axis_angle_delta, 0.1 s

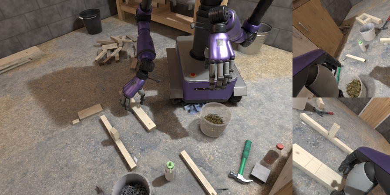R 351 -553 55, 0 0 -100, 56 -83 -1, 84, tips 27 27 218, 37 137 219, 7 137 219, -22 137 213, -48 141 191. L 454 -58 404, 0 0 -100, -100 0 0, 168, tips 26 18 216, 37 -182 218, 7 -183 219, -22 -184 213, -49 -181 180. Camera 1335 -366 1103, -71 -7 -70, -3 100 -7

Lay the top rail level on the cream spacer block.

right position: 0.0 -0.1 -2.3; rotation: -0.54 -0.82 -0.22 0.4; gripper: 7.6; thumb: 0.0 0.3 0.0; index: 0.0 -0.5 0.0; middle: 0.0 -0.5 0.0; ring: 0.0 -0.5 0.0; little: 0.0 -0.5 0.0
left position: 0.0 0.0 0.0; rotation: 0.59 -0.80 -0.12 0.1
